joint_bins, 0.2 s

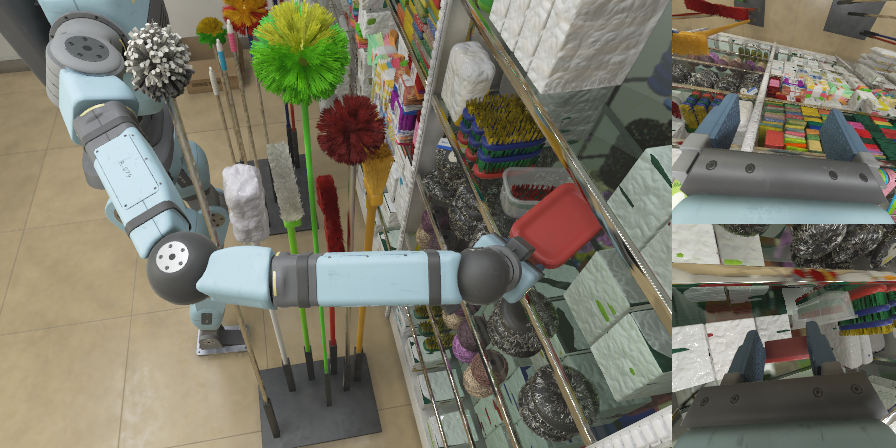R joints 65 68 -56 60 115 -57 -49, 719 -693 1332, 68 40 -62, -48 87 4, 49. L joints 124 4 -88 76 122 -101 77, 504 -86 1627, 0 0 -100, 0 100 0, 94. Torso joints 561. Camera 366 -1038 1973, 10 59 -80, 99 -17 0

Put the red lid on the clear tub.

127 134 119 158 101 157 185 117 128 128 128 128 128 128 128 255 128
